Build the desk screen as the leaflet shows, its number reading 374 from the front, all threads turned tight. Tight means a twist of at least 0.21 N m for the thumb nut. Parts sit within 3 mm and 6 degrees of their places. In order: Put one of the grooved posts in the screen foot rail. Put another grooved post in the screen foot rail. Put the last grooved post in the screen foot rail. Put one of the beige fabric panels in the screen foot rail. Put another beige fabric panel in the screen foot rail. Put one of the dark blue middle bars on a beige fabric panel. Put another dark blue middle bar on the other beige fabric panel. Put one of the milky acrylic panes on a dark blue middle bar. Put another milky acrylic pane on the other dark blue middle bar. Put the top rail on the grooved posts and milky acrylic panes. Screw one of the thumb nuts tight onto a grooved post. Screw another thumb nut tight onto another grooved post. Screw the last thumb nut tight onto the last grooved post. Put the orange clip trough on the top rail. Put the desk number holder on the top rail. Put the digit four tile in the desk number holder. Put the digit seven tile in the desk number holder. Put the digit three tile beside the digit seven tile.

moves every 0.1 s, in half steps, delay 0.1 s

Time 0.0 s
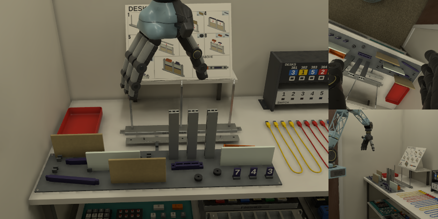C532 R497584416500600501407500463152t500408676i530590678m500590678r470590678e573478337

hold
B504500501
B514500503
B529500507
B542500510
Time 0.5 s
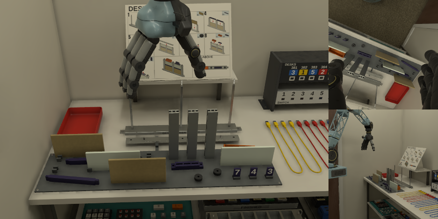C532 R494584420499600501407500462152t500408676i530590678m500590678r470590678e570477342

B553501513
B560501515
B563501515
B562501514
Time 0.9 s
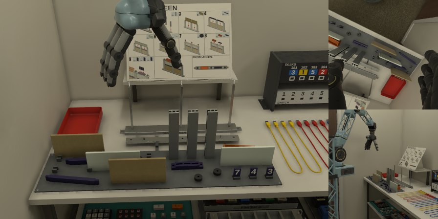C532 R478584438499600501409500459152t500408676i530590678m500590678r470590678e558477363

B558501514
B551501511
B540500508
B526500505
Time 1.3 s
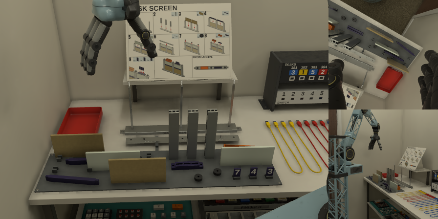C532 R465585452500600501410500456152t500408676i530590678m500590678r470590678e549478377

hold
hold
hold
hold
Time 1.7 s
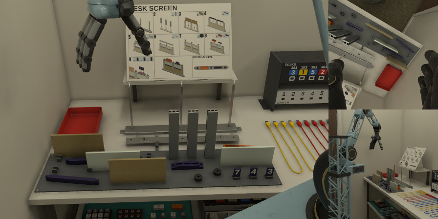C532 R463584455500600501411500455152t500408676i530590678m500590678r470590678e546478383

hold
R501482502500508500500t500503500i500497500m500497500r500497500
R501460508501518502500t500507500i500493500m500493500r500493500
R502442514501528502500t500510500i500490500m500490500r500490500
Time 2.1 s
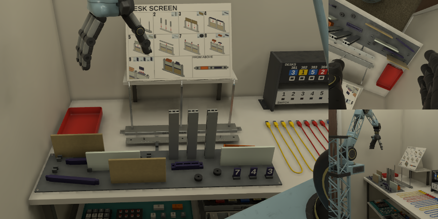C532 R463582455499600501409500458152t500409676i530588678m500588678r470588678e546477383

R505434517500532500500t500510500i500490500m500490500r500490500
R506426524501536502500t500509499i500490499m500490499r500490499
R510428528501538502500t500508499i500490499m500490499r500490499
R521436539501538502500t500507500i500489500m500489500r500489500
